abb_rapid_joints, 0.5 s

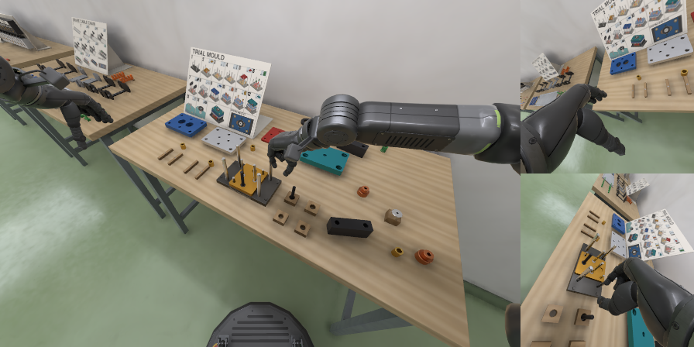R joints 104 40 -101 113 75 -50 36, 462 -56 139, 2 1 -100, 71 70 2, 14, tips 15 26 124, 15 67 125, 7 43 74, -10 41 66, -21 39 60. L joints 87 72 -65 92 77 -75 19, 518 440 223, 0 0 -100, -100 -1 0, 96, tips 15 12 123, 21 -106 124, 4 -106 125, -13 -107 122, -28 -104 102. Torso joints 298. Base. Head 0 46. Camera 91 1 527, 67 0 -74, 0 -100 0
T_ROB_R: MoveAbsJ [103.7,40.4,-101.3,112.9,75.3,-50.5,35.6], vmax, fine, tool0;
T_ROB_R: g_MoveTo 13.9;
T_ROB_R: Set_thumb [15.2,26.3,124.4];
T_ROB_R: Set_index [15.4,67.3,125.4];
T_ROB_R: Set_middle [6.6,43.2,74.0];
T_ROB_R: Set_ring [-9.8,40.6,66.3];
T_ROB_R: Set_little [-21.2,38.8,59.7];
T_ROB_L: MoveAbsJ [87.3,72.2,-65.2,92.4,76.8,-75.3,19.3], vmax, fine, tool0;
T_ROB_L: g_MoveTo 96.0;
T_ROB_L: Set_thumb [15.0,12.0,123.1];
T_ROB_L: Set_index [21.1,-105.7,124.2];
T_ROB_L: Set_middle [4.0,-106.2,125.3];
T_ROB_L: Set_ring [-12.6,-106.9,121.5];
T_ROB_L: Set_little [-28.1,-104.4,102.2];
Set_torso [297.6];
Set_base [0.0,0.0,0.0];
Set_head [-0.1,45.7];

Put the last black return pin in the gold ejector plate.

T_ROB_R: MoveAbsJ [99.8,48.6,-103.4,116.7,72.4,-47.8,31.6], vmax, fine, tool0;
T_ROB_R: g_MoveTo 14.1;
T_ROB_R: Set_thumb [15.5,26.7,124.4];
T_ROB_R: Set_index [15.3,67.4,125.4];
T_ROB_R: Set_middle [6.6,43.2,74.1];
T_ROB_R: Set_ring [-9.8,40.6,65.8];
T_ROB_R: Set_little [-20.9,38.8,59.7];
T_ROB_L: MoveAbsJ [87.4,72.2,-65.2,92.3,76.9,-75.4,19.2], vmax, fine, tool0;
